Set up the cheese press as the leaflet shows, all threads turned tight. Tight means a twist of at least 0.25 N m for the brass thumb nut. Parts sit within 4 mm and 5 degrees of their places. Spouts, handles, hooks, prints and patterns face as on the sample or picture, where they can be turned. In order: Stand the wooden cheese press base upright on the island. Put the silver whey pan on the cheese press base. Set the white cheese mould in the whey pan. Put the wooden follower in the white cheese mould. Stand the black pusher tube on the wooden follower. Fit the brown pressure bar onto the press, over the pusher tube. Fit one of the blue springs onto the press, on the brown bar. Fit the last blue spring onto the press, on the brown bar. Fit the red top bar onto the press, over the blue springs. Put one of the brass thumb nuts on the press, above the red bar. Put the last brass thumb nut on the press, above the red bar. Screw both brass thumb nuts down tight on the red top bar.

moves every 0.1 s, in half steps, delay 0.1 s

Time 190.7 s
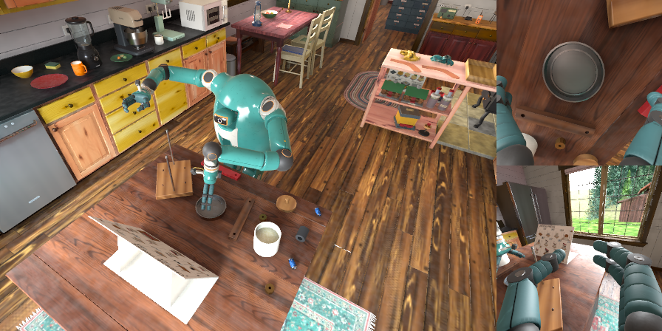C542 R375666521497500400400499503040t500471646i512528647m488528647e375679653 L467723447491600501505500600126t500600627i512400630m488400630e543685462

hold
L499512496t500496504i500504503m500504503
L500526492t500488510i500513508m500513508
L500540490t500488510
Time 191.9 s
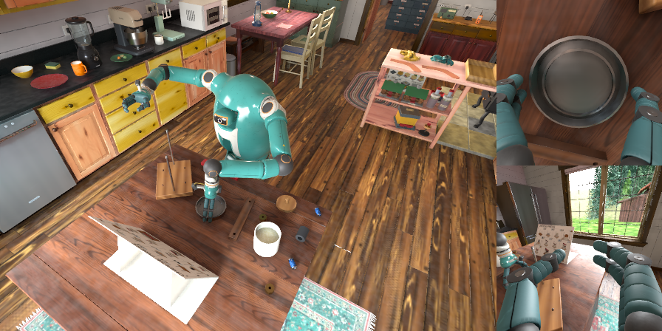C542 R375666521497500400400499503040t500471646i512528647m488528647e375679653 L467742444491600501505500600126t500581641i512418641m488418641e544693463

Lt500506497i500496498m500496498
Li500497499m500497499
hold
Lt500498502i500502502m500502502
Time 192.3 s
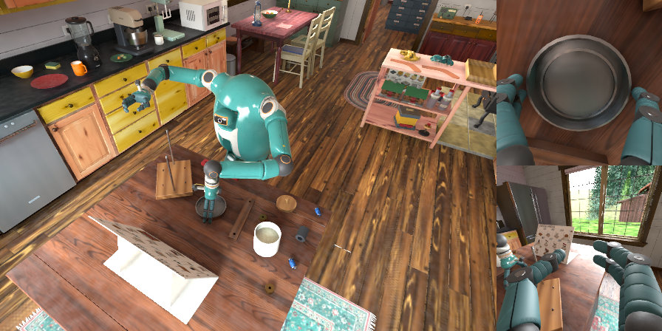C542 R375666521497500400400499503040t500471646i512528647m488528647e375679653 L467743444491600501505500600126t500585639i512415640m488415640e544694463

Lt500496503i500505503m500505503
Lt500495503i500506503m500505503
Lt500495503i500505503m500505503
Li500504503m500505503
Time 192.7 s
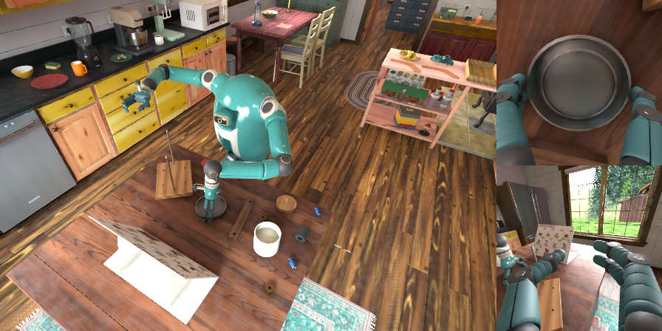C542 R375666521497500400400499503040t500471646i512528647m488528647e375679653 L467743444491600501505500600126t500582641i512420643m488419643e544694463

Lt500497502i500503502m500504503
Lt500497502i500505503m500505503
Lt500497502i500506502m500506502
Lt500500499m500502501
Lt500493503i500505502m500507503
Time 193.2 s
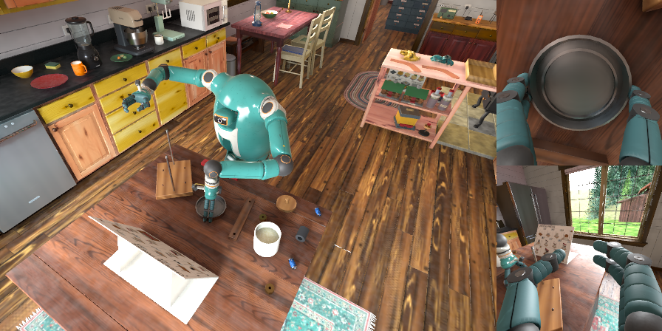C542 R375666521497500400400499503040t500471646i512528647m488528647e375679653 L467743444491600501505500600126t500579644i512425646m488425646e544694463

Lt500477507i500515505m500517506
Lt500462509i500527507m500530507
Lt500458507i500530506m500533506
Lt500456507i500533506m500535505
hold
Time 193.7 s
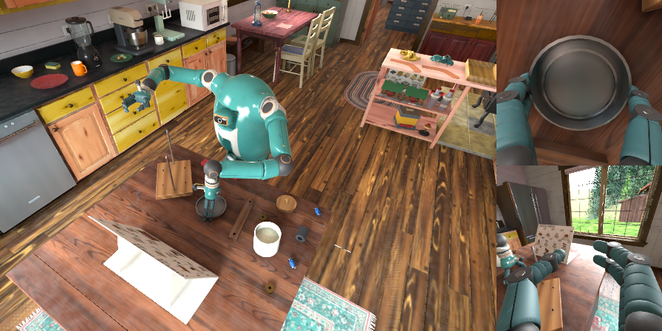C542 R375666521497500400400499503040t500471646i512528647m488528647e375679653 L467743444491600501505500600126t500576645i512427647m488427647e544694463

hold
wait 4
L500500500
L500488500
L500472502498502500500
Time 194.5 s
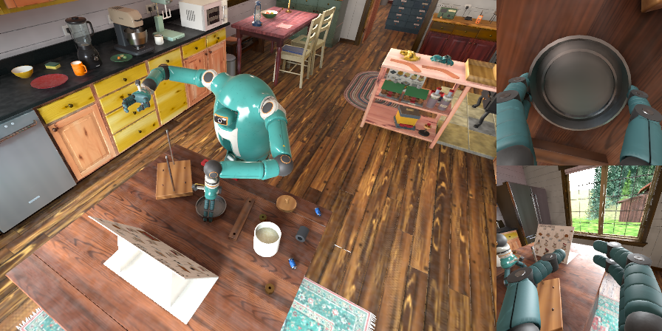C542 R375666521497500400400499503040t500471646i512528647m488528647e375679653 L467743444491600501505499600126t500576645i512428647m488428646e544694463

L496450507498508500500
L489436520498518500500
L474440543499530498500
L460454565500540498500
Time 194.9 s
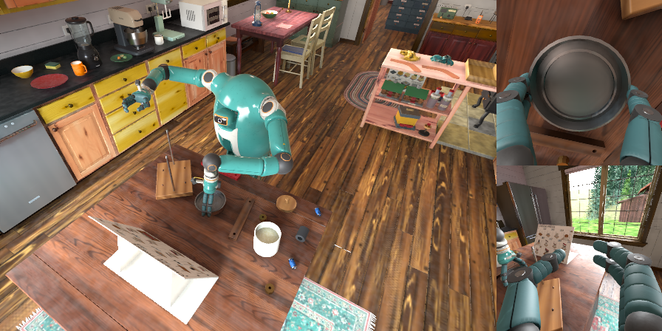C542 R375666521497500400400499503040t500471646i512528647m488528647e375679653 L466734446491600501512500599126t500576645i512428647m488427646e543689462

L452464575500544498500e453482497
L451464577500544500500e451474497
L453464579500542500500e451466499
L452468581500542498500e447466500
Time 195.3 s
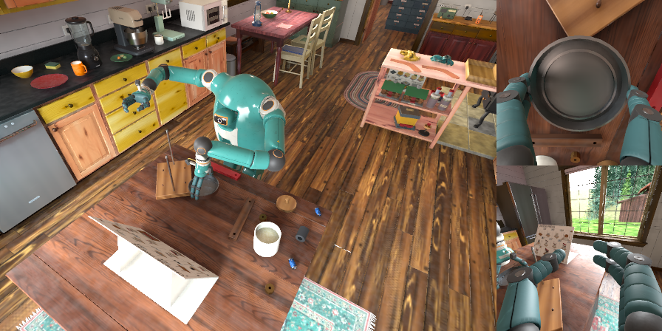C542 R375666521497500400400499503040t500471646i512528647m488528647e375679653 L457724462493600503543501590126t500576645i512428647m488427646e533685462

L451464579502542500500e441470505
L451468579502544500500e441466507
L449466577501544502500e438466512
L447474570502544500500e432480517
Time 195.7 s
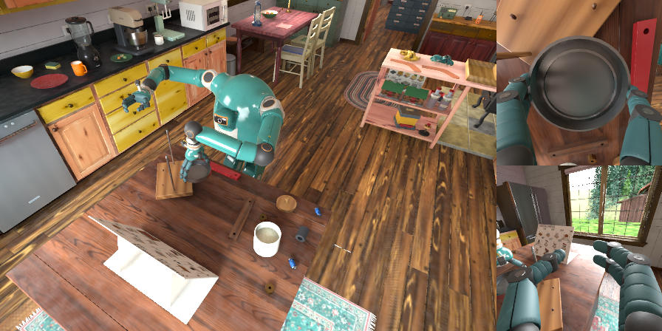C542 R375666521497500400400499503040t500471646i512528647m488528647e375679653 L446717479494600505569500572126t500576645i512428647m488427646e521677463

L436498538502538500500
L423528505501530502500
L423540488500516502500
L432536484
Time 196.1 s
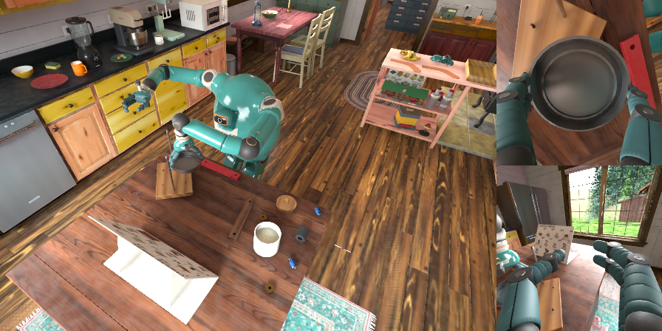C542 R375666521497500400400499503040t500471646i512528647m488528647e375679653 L432717488496600508587500549126t500576645i512428647m488427646e505676467

L449526488500500502500
L469518491
L485508494
hold
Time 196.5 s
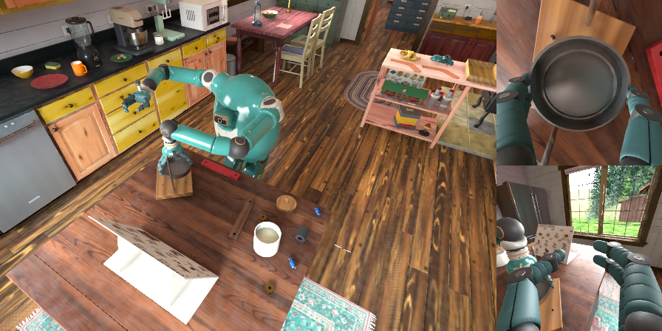C542 R375666521497500400400499503040t500471646i512528647m488528647e375679653 L421723486496600508588500547126t500576645i512428647m488427646e496678472

hold
hold
L491508502
L483520504502500499500
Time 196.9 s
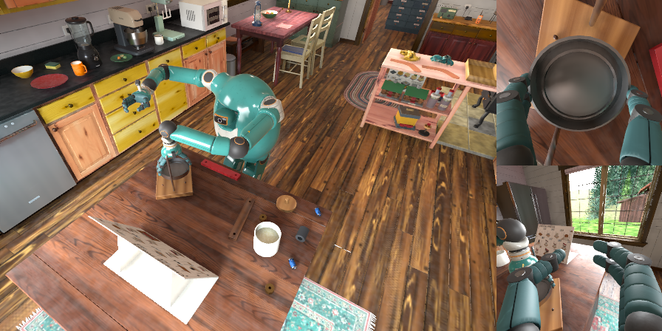C542 R375666521497500400400499503040t500471646i512528647m488528647e375679653 L420724486495600508588500547126t500576645i512428647m488427646e496679472

L485530505
L491534504
L496532501i500531506m500535506
L500526500
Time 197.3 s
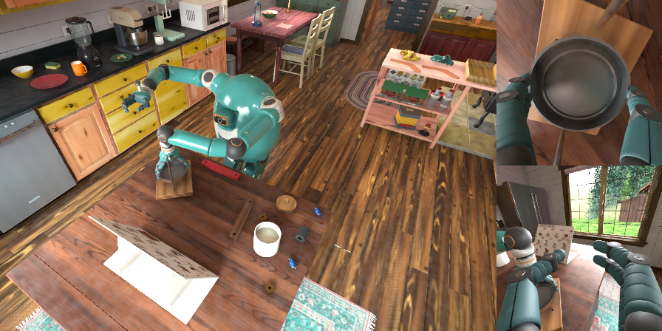C542 R374666521497500400400499503040t500471646i512528647m488528647e375679653 L417731487496600509588499547126t500576645i512428647m488427646e493681474

L500514500
hold
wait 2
L500502500
L500506500
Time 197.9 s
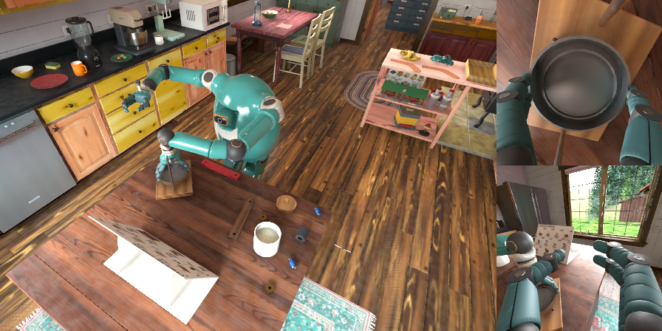C542 R375666521497500400400499503040t500471646i512528647m488528647e375679653 L417733487496600509588499547126t500576645i512428647m488428646e493683474

L500508500
L500508500
L500508500
L500508500
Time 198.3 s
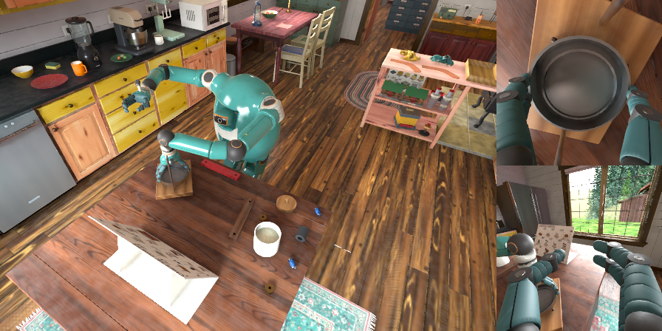C542 R375666521497500400400499503040t500471646i512528647m488528647e375679653 L417735487496600509588499547126t500576645i512428647m488428646e493684474

L500508500
L502512500
L500498500
hold
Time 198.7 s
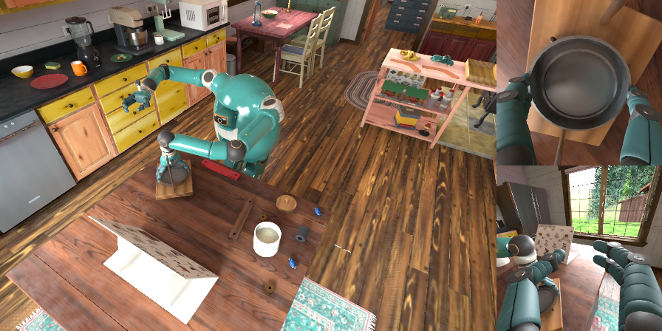C542 R375666521497500400400499503040t500471646i512528647m488528647e375679653 L417736487496599509588499547126t500576645i512427647m488427646e493685474

R500498500
hold
hold
hold
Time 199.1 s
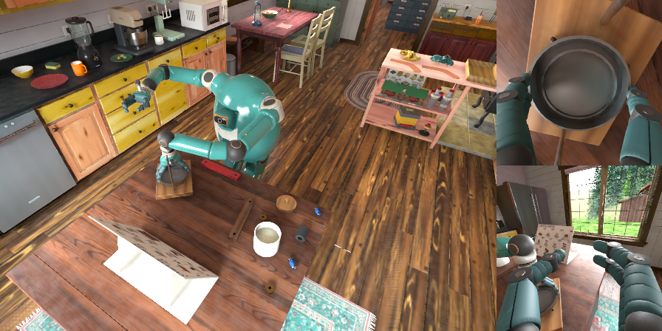C542 R375666521497500400400499503040t500471646i512528647m488528647e375679653 L417736487496599509588499547126t500576645i512428647m488428646e493684474

Lt500470507i500522505m500525505
L500498500t500492503i500506502m500507502
Lt500501500i500499500m500499500
Lt500502499i500498500m500498500
Lt500502499i500497499m500497499
Lt500503498i500497498m500496498
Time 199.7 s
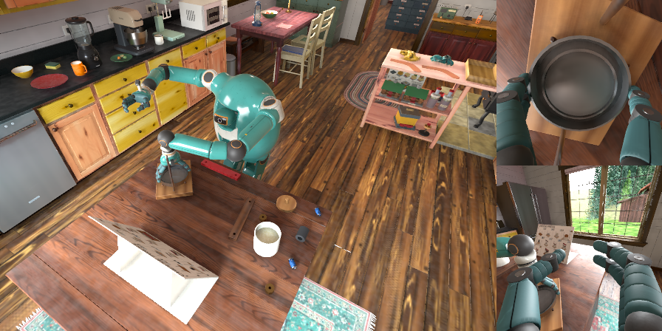C542 R375666521497500400400499503040t500471646i512528647m488528647e375679653 L417736487496599509588499547126t500579644i512425646m488425646e493684474

Lt500508495i500492495m500491495
Lt500506496
Lt500503498m500495497
hold
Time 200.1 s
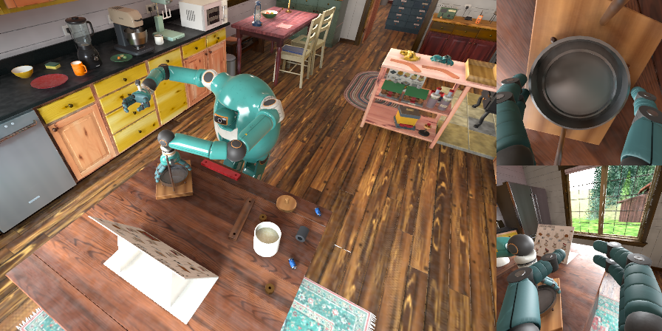C542 R375666521497500400400499503040t500471646i512528647m488528647e375679653 L417735487496600509588499547126t500585640i512419642m488418642e493684474

hold
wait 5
L504498501
L516492504
L531484507500498500500
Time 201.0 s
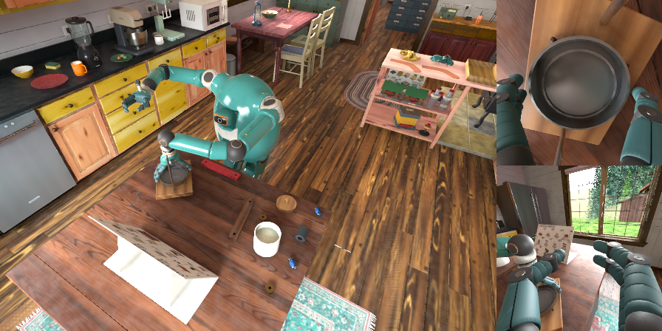C542 R375666521497500400400499503040t500471646i512528647m488528647e375679653 L417735487496600509588499547126t500585640i512416641m488416641e494684474

L553470510
L573460511500494500500
L586458500496478499500
L590462484492460498500
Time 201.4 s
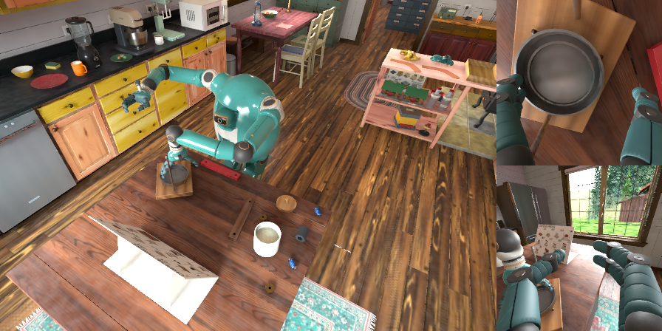C542 R375666521497500400400499503040t500471646i512528647m488528647e375679653 L428729489495600508587500549126t500585640i512416641m488416640e503682468

L586468465490450500500
L582474447489448502500
L580480437489448504500
L577482434491448504500
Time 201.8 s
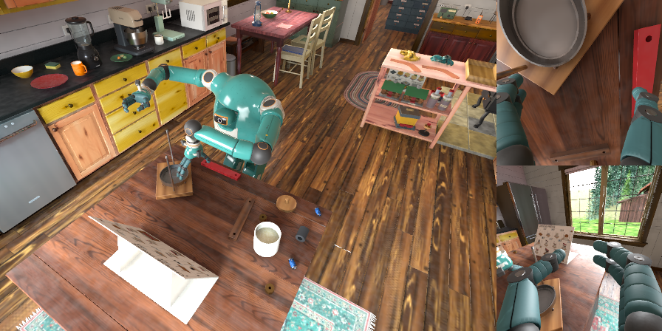C542 R375666521497500400400499503040t500471646i512528647m488528647e375679653 L447722481493600499565506576126t500585640i512416641m488416640e522677463

L576482431490448506500
L574482431490448508500
L574484431490450508500
L576484431489450510500
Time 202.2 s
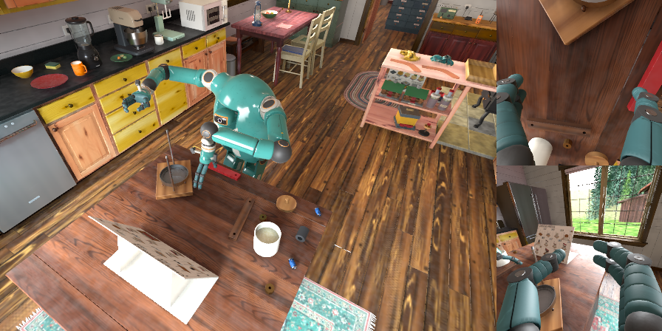C542 R375666521497500400400499503040t500471646i512528647m488528647e375679653 L463718466490599488530515594126t500585640i512416641m488416640e542673462

L575482433491450512500
L574482431492450515500
L576482431492450515500
L576484431490452516500
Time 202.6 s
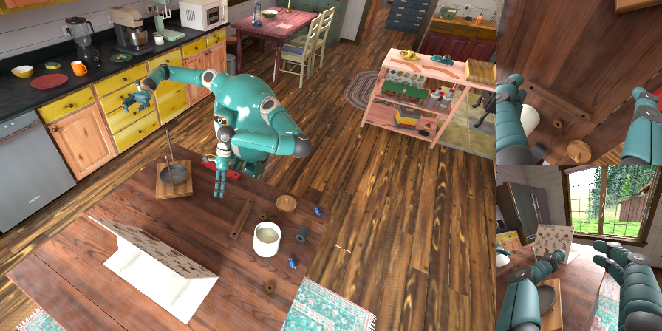C542 R375666521497500400400499503040t500471646i512528647m488528647e375679653 L480714450488597477491522597126t500585640i512416641m488416640e561668466

L574484431490452518500
L574482431492452519500
L576482431493452521500
L576482431493452523500
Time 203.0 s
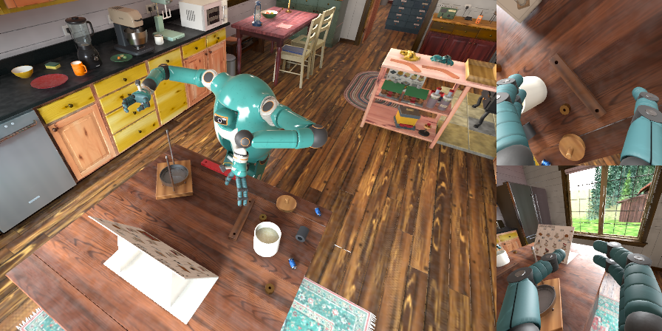C542 R375666521497500400400499503040t500471646i512528647m488528647e375679653 L496710435486593466453525585126t500585640i512416641m488416640e577660474

L574482431493454523500
L573484433492454525500
L576486431494454527500
L573486435494456527500
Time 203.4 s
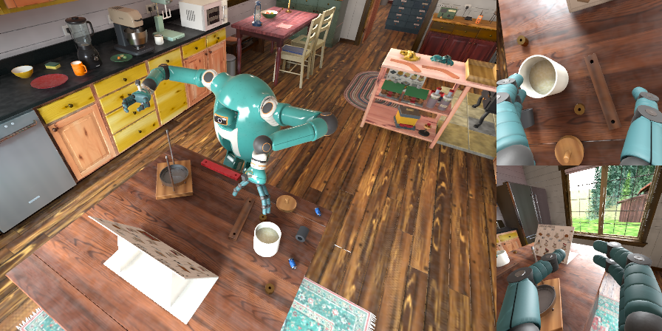C542 R375666521497500400400499503040t500471646i512528647m488528647e375679653 L515706417484587454420515558126t500585640i512416641m488416640e588650486

L563490443494462525500
L550496454495468519500
L532508470497478514500
L516516485496490507500
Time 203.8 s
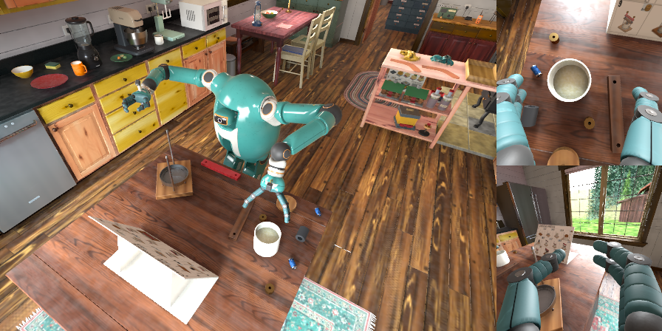C542 R375666521497500400400499503040t500471646i512528647m488528647e375679653 L527704406483583447406503535126t500585640i512416641m488416640e590646490

L508512494
L502504499500500500500
hold
L498500501
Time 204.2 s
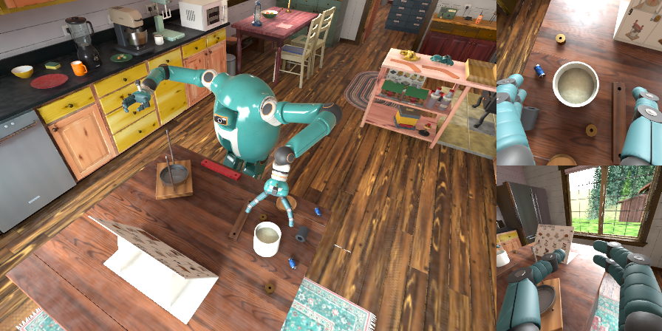C542 R375666521497500400400499503040t500471646i512528647m488528647e375679653 L529706404482582445405500531126t500585640i512416641m488416640e590646490

L498502500t500494503i500505503m500506503
L501512496t500487506i500512506m500512506
L504526493i500512505m500512505
L505540489i500511503m500510503
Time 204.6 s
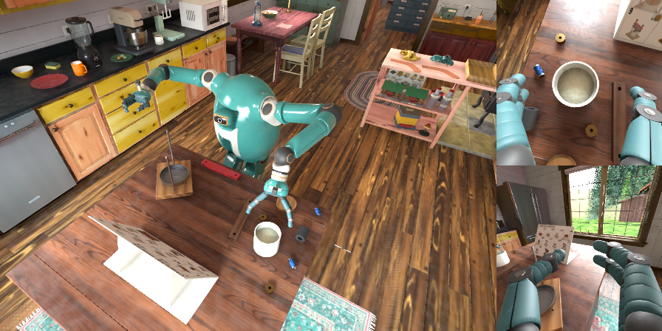C542 R375666521497500400400499503040t500471646i512528647m488528647e375679653 L529708403482582445405500531126t500577643i512423644m488423644e589647490

L503550486t500496501i500508501m500509501
L503550488t500497501m500506501
L500548492t500495500
L499540494t500495503i500508502m500508502
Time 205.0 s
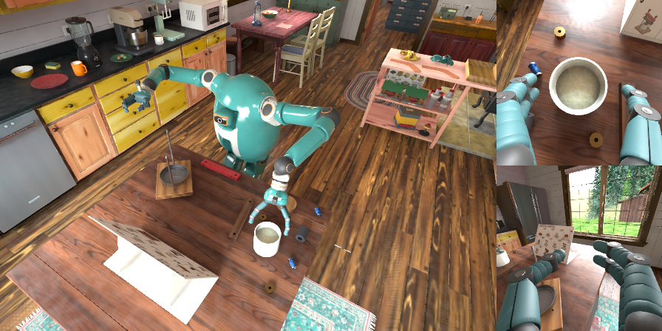C542 R375666521497500400400499503040t500471646i512528647m488528647e375679653 L530718401482582446405500531121t500571646i512433646m488433646e589650487

L499536496t500500499i500501500m500501500
L500526498t500497501i500504501m500503501
L500520498t500489502i500507502m500507502
Lt500500499i500497499m500497499
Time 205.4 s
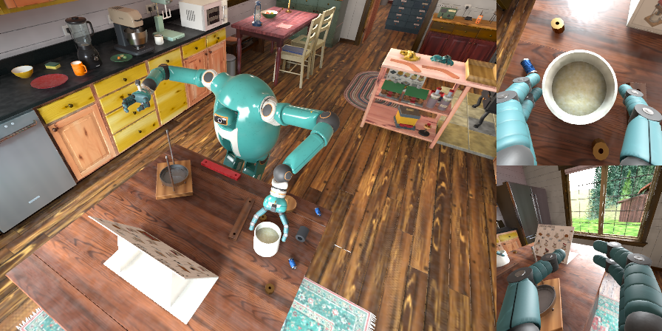C542 R375666521497500400400499503040t500471646i512528647m488528647e375679653 L530725400482582445405500531114t500568646i512436647m488436647e588653485

L500504500
hold
hold
Li500499500m500499500
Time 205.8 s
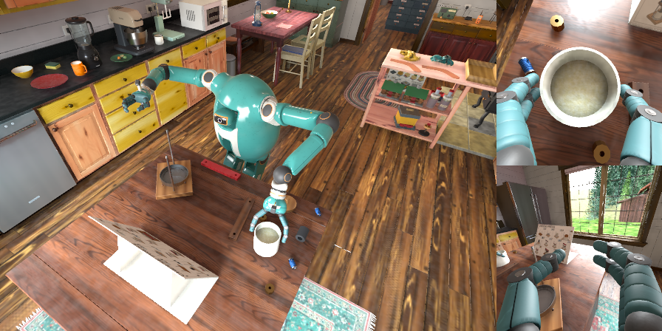C542 R375666521497500400400499503040t500471646i512528647m488528647e375679653 L530727400482582445405500531115t500567646i512435647m488435647e588653484

hold
hold
L500502500
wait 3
L499500498t500494500i500505500m500505500
L497500497
